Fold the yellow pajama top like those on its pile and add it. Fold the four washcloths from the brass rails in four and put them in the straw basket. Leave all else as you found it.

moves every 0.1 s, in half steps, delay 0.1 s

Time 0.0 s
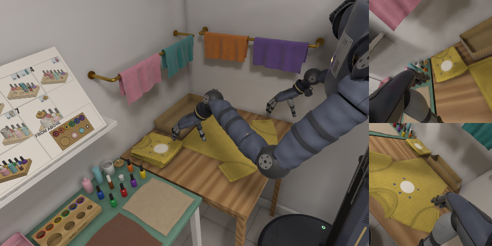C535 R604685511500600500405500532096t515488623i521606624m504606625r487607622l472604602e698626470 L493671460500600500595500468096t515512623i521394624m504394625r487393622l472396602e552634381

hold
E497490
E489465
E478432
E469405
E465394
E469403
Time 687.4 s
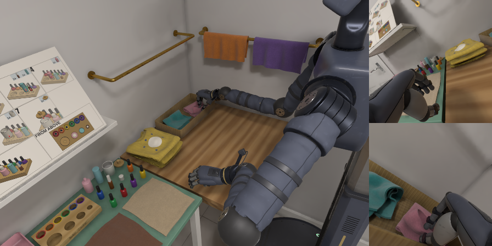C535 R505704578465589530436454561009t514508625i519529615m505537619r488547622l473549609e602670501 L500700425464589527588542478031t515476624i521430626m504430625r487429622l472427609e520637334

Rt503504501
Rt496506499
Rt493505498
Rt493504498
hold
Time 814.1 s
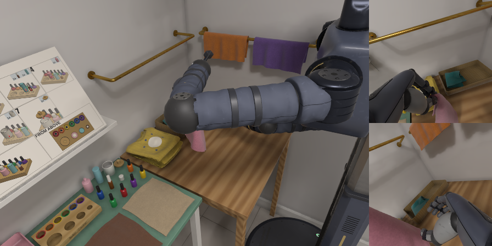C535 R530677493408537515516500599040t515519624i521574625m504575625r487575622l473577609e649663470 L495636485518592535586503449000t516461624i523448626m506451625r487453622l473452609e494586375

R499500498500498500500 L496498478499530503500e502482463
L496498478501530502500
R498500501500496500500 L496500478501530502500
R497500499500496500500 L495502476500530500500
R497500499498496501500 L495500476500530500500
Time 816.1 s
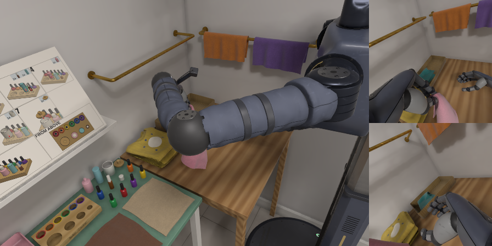C535 R526677490407536505505501600040t515519624i521574625m504575625r487575622l473577609e649662474 L493636464536592511517505402000t516461624i523448626m506452625r487453622l473452609e497587357

R493500495498496501500 L505502478500530500500
R492500493500496500500 L506500480500530500500
R494500492500496500500 L507500481500530500500
R494500492500494500500 L507500483500530500500
R494498492 L508498485500530500500
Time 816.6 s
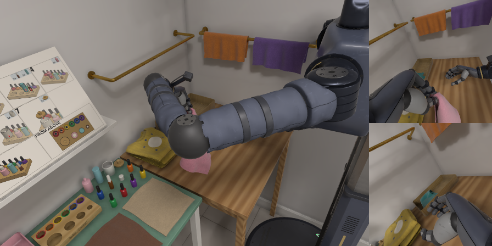C535 R525677488406535501501501600040t515519624i521574625m504575625r487575622l473577609e648662474 L495637458538593501490506401000t517461624i523448626m506452625r487453622l473452609e497590358

R494500492501496502500 L509500487500530500500
R494500492499494503500 L512500488498530501500e495494518
R494500492498492501500 L512500488498530501500
R496500491500490500500 L511498490497528499500
R496500491501490502500 L514500491497530499500
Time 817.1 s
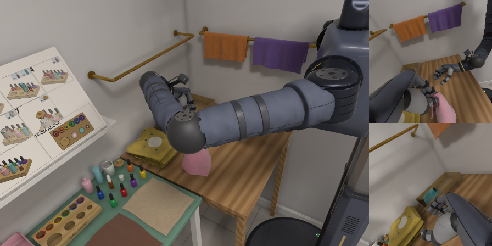C535 R523677486406534495495501600040t515519625i521574625m504575625r487575622l473577609e648663476 L497636454536593491463505407000t517461624i523448626m506452625r487453622l473452609e496590363

R496500491499490503500 L513502489497530499500
R495500489499490503500 L513500489497530499500
R495500489501490502500 L513500489496530502500
R495500489500492500500 L514500491496530502500
R495500489500492500500e497496517 L514500491498530501500
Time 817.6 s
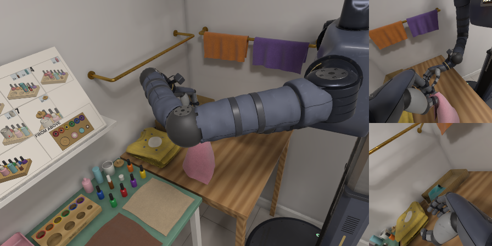C535 R521677483406532487486501599040t515519624i521574625m504575625r487575622l473577609e648663479 L501637451532592479439503421000t517461624i523448626m506453624r487453622l473452609e495591369

R494500487499490503500 L515500490497530499500
R494500487499490503500 L515502489497530499500m500510494
R496500487501490502500 L515502490497530499500
R495498485501490502500 L515502490498528501500
R495500485500490500500 L515502490498528501500
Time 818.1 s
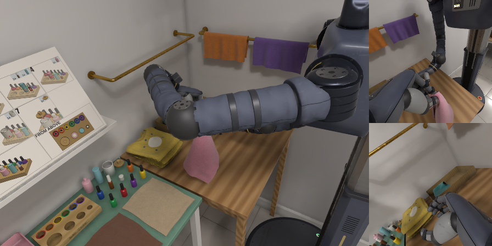C535 R520677479407531479478501598040t515519625i521574625m504575625r487575622l473577609e648663482 L504637448525592469420502440000t517461624i522448626m503454624r487453622l473452609e494591376

R493500486500490500500 L516500488498530501500e499492521
R495500485499490503500 L517500490496530500500e500490522
R495500485499490503500 L515500490496530500500
R495502485500490500500 L515502490497530499500
R496500487500492500500 L516502492498528501500
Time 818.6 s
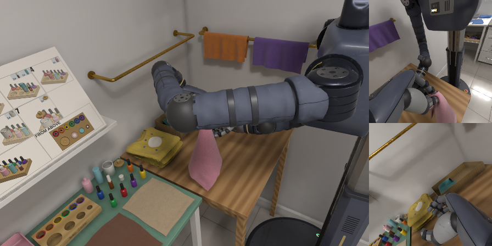C535 R518677474409530470469501595040t515519625i521574625m504575625r487575622l473577609e647663485 L508637445515591462407500464000t517461624i522448626m503454624r487453622l473452609e494590381

R496500487499494503500 L514502493498524501500
R497500488501494502500 L513500494497518499500
R498500492500496500500 L508500494499514498500t504460476
R498498496 L503500496500508500500
L502500499
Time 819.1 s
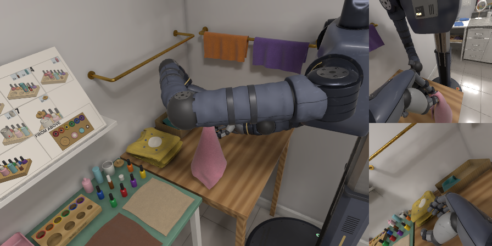C535 R518677472411529466464501593040t515519625i521574625m504575625r487575622l473577609e646663486 L511638443508591459402500481000t517461624i522448626m503454624r487453622l473452609e494591385

hold
hold
hold
hold
hold
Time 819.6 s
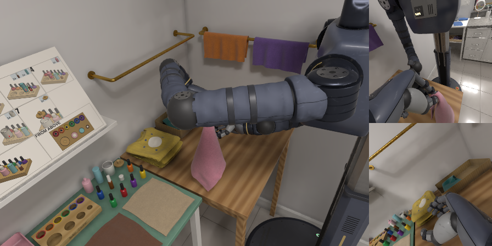C535 R517677471411529466464501593040t515519625i521574625m504575625r487575622l473577609e646663486 L511638443508591459402500481000t517461624i522448626m503454624r487453622l473452609e495591385

hold
hold
hold
hold
hold
